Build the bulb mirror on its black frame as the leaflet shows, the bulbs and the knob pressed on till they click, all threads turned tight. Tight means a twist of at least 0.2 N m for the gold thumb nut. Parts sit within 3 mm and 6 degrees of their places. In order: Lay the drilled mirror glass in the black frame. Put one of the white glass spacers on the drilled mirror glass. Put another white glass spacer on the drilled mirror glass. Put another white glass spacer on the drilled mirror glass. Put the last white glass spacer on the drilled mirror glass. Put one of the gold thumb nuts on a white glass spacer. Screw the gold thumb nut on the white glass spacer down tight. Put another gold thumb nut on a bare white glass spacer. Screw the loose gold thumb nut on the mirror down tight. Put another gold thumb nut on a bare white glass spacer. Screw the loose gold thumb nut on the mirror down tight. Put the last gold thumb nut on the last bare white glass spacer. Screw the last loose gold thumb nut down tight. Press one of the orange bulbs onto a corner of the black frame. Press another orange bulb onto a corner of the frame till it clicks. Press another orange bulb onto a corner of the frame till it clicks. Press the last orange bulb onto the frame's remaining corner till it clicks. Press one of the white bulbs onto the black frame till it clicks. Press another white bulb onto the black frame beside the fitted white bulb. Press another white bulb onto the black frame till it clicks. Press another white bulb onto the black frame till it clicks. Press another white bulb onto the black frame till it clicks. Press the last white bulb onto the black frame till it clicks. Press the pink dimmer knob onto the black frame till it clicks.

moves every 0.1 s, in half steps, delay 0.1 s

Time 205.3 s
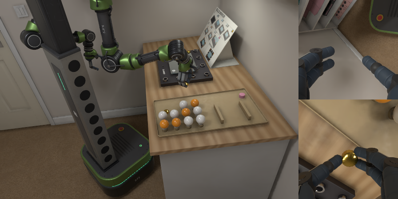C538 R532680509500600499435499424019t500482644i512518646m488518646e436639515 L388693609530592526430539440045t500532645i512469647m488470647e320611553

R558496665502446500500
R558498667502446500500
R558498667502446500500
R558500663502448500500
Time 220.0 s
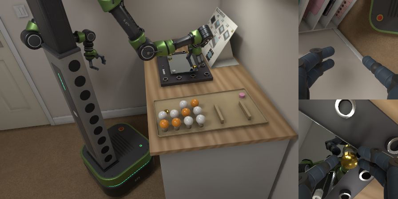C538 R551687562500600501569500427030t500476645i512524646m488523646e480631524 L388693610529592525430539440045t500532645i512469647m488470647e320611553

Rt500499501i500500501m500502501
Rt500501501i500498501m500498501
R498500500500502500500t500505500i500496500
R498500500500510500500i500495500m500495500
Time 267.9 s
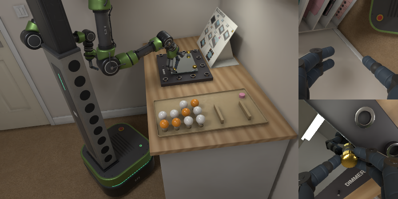C538 R517687560499600500449499414021t500480645i512518646m488518646e433639507 L388693609530592526430539440045t500532645i512469647m488470647e320611553

R500498502504358498500m500503500
R500498502504356500500
R500498502502356500500i500502500m500502500
R500498502502364500500t500502501i500497500m500497500
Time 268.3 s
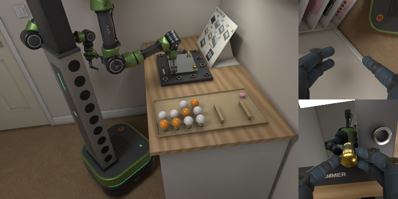C538 R517687560500600500512500401025t500478645i512520646m488521646e440639511 L388693609530592526430539440045t500532645i512469647m488470647e320611553

R500498502502402502500t500503501i500496500m500496500
R498498500500450502500
R498498500500506502500t500505500i500496500m500501500
R500498500500546502500t500503499i500498499m500498499
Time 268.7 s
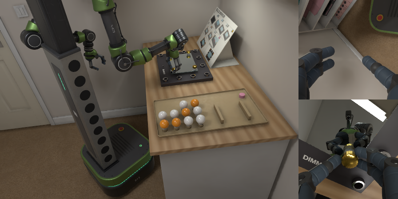C538 R517687560500600501565501424021t500481646i512518647m488519647e449639514 L388693610529592525430539440045t500532645i512469647m488470647e320611553

R500498500500574502500t500514494i500489496m500489496
R500498500500586502500t500521489i500483493m500481493
R500498500500592500500t500522489i500482493m500481493
R500496500500594500500t500524487i500481492m500480492
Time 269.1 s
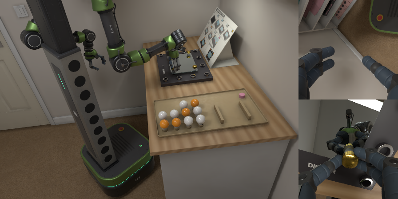C538 R518687561499600501533501406015t500484644i512516646m488517646e443639512 L388693610529592525430539440045t500532645i512469647m488470647e320611553

R498496498500596500500t500526486i500479491m500478491
R498496498500596500500
R498496498502598500500m500479491
R498496498502596498500
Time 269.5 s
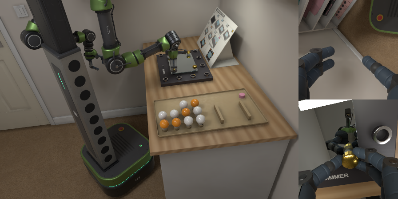C538 R518688561499600500489500401014t500484644i512515645m488516645e437639510 L388693610529592525430539440045t500532645i512469647m488470647e320611553

R498496498502596498500
R498496498502592498500
R498494500502568498500
hold
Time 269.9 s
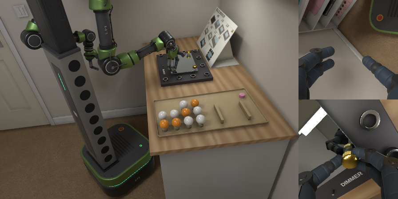C538 R518688560499600500442500419014t500484644i512515645m488516645e432638506 L388693610529592525430539440045t500532645i512469647m488470647e320611553

hold
hold
hold
hold
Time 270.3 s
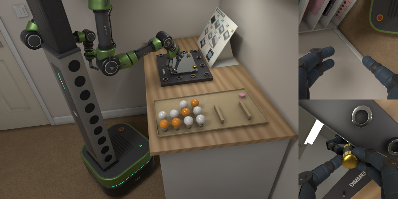C538 R518688560500600501429500430014t500484644i512515645m488516645e431638505 L388693609529592526430539440045t500532645i512469647m488470647e320611553

R496496500500504500500t500520490i500484494m500484494
R496496500500498500500t500507497i500495498m500494498
R496496500500462500500t500499500i500501500m500501500
R494496501500420500500t500498500i500502500m500502500
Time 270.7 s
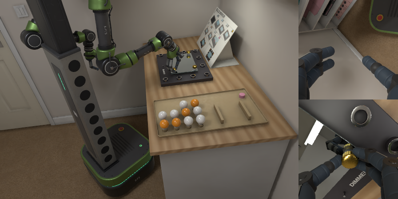C538 R518688560499600500429500430016t500483644i512516646m488517646e431638505 L388693609529592526430539440045t500532645i512469647m488470647e320611553

R496496500500384500500t500498500i500503500m500504500
R496498502502364498500t500498500i500503500m500504500
R498498502504356498500i500503500m500502500
R500498502504354500500t500500499m500501500
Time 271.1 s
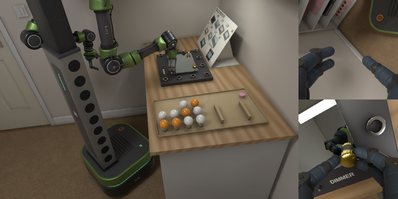C538 R517687560500600499490499401024t500479645i512519646m488520646e437639509 L388693610530592525430539440045t500532645i512469647m488470647e320611553

R502496502504354500500
R502496502502358502500t500501501i500498501m500499501
R500496502502394502500t500502501i500497501m500497501
R498498500500442502500i500496501
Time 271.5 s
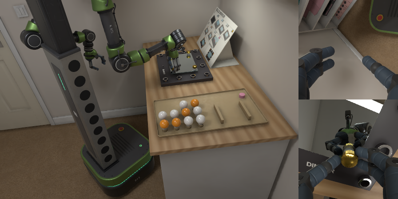C538 R517687560501600501560500420023t500480645i512520647m488520646e448639514 L388693609529592526430539440045t500532645i512469647m488470647e320611553

R498498500500500502500t500504500i500495500m500496500
R500498500500544502500t500504500i500499499m500500499
R500500500500574502500t500504499i500495498m500496499
R500500500500588500500t500515493i500486494m500487495
